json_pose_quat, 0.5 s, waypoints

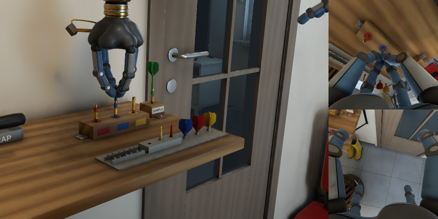R 591 -310 250, 56 31 -77, -5 -91 -41, 195, tips 0 -110 179, 109 0 179, 0 109 179, -109 0 179. L 742 233 105, 1 0 -100, 95 30 1, 0, tips 0 8 179, 10 -3 178, -3 -11 179, -9 2 179. Base. Camera -262 566 363, 87 -41 -28, -41 -91 4
{"right": {"position": [0.591, -0.310, 0.250], "rotation": [0.191, -0.937, 0.085, -0.281], "gripper": 0.195, "thumb": [0.000, -0.110, 0.179], "index": [0.109, 0.000, 0.179], "middle": [0.000, 0.109, 0.179], "ring": [-0.109, 0.000, 0.179]}, "left": {"position": [0.742, 0.233, 0.105], "rotation": [0.003, 0.593, 0.806, 0.002], "gripper": 0.000, "thumb": [0.000, 0.008, 0.179], "index": [0.010, -0.003, 0.178], "middle": [-0.003, -0.011, 0.179], "ring": [-0.009, 0.002, 0.179]}, "base": [0.000, 0.000, 0.000]}

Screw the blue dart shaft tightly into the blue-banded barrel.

{"right": {"position": [0.592, -0.309, 0.250], "rotation": [0.190, -0.937, 0.085, -0.281]}, "left": {"position": [0.741, 0.234, 0.105], "rotation": [0.002, 0.593, 0.805, 0.001], "thumb": [0.000, 0.009, 0.179], "index": [0.011, -0.002, 0.178], "middle": [-0.003, -0.012, 0.179], "ring": [-0.010, 0.002, 0.179]}}
